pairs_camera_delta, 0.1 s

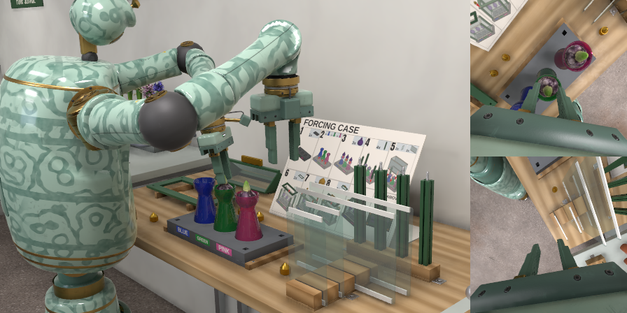R 92 -2 1161, 5 97 24, 92 -14 36, 34. L -28 52 1549, 21 96 17, -35 24 -90, 34. Base. Camera 600, -5 -97 -24

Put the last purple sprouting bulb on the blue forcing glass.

R: position x=+0 y=+0 z=+0 | L: position x=-1 y=-6 z=-2 | base forward=+0 left=+0 turn_left=+0.0
